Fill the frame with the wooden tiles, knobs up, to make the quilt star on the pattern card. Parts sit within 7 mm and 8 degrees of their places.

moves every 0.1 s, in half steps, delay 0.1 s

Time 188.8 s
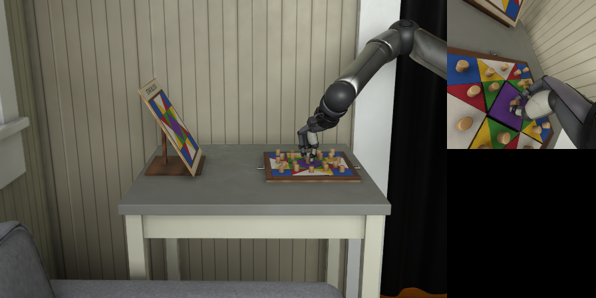C515 R556594568500600500449500586006t513525604i513549606m506538553r491536547e623518591

R501466496t500493500i499510500m500500502r500499502
R500440489t500491500i499512500m500499505r500499504e513482499
R499416480t500493500i500510500m500499504r500499504e517472495
R498396461m500499506r501499505e511462483
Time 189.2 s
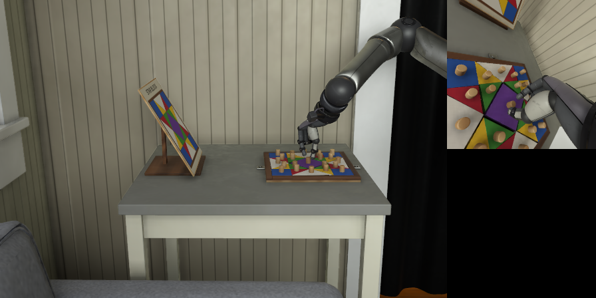C515 R557590568500600500449500586016t512519605i512557606m506538555r491535549e624516591

R499386440t500499500m499500505r501499504e503452469
R499388421r500500504e493450455
R498400412r500500502e485452448
R499422421m500500501e484462451
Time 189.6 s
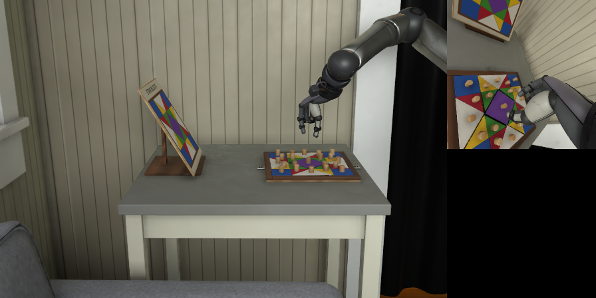C515 R556572560500600500449500586022t512515604i513563606m505537561r492534554e625509587

R500446436
R499470461
Rm500500501
hold
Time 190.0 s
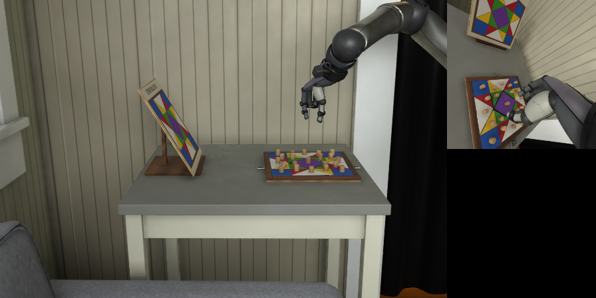C515 R556562549500600500449500586022t512515604i513563606m505537562r492534555e623504580

R501498496
hold
hold
hold
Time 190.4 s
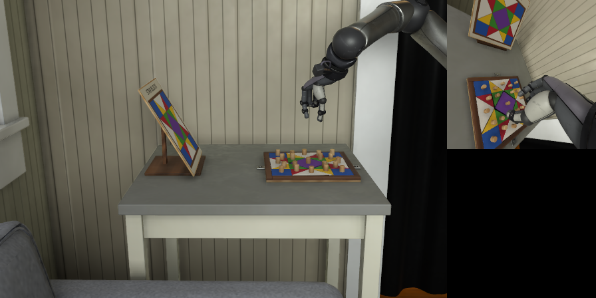C515 R556562548500600500449500586022t512515604i513563606m505537562r492534555e622504579

hold
hold
hold
hold
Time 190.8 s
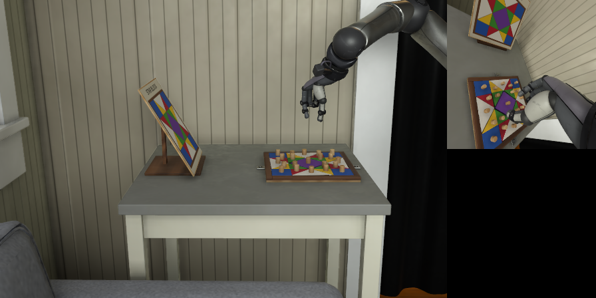C515 R556562548500600500449500586022t512515604i513563606m505537562r492534555e622504579

done
